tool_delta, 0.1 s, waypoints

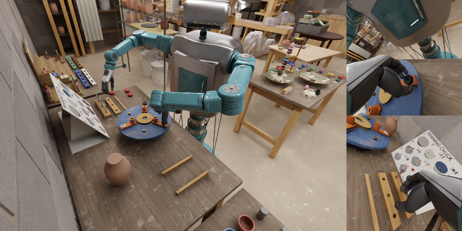R -400 594 1020, 0 100 0, -30 0 -95, 35, tips 15 22 124, 24 72 125, 6 71 126. L -26 579 705, 0 100 1, -6 1 -100, 32, tips 14 -24 123, 24 -74 125, 5 -70 124. Base. Camera 706, 2 61 79, 100 -3 0

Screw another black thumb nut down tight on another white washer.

R501500500500500501501t500499500i500500500m500500500 L501501500499500501503t501502501i500502500m502497500 B500500500
